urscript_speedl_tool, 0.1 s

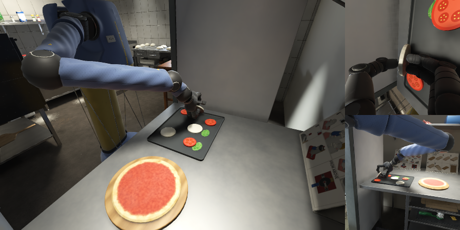R 135 463 846, 38 65 66, -33 76 -56, 17, tips 0 -21 158, 15 18 160, -15 19 160. Base. Camera 516, -2 52 86, 100 4 0

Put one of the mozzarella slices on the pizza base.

speedl(in_tool([-0.001, 0.002, 0.003, -0.08, -0.02, -0.04]), a=5)
rq_move(236)
set_thumb([0.000, 0.000, 0.000])
set_index([0.000, 0.000, 0.000])
set_middle([0.000, 0.000, 0.000])
set_base([0.000, 0.000, 0.00])
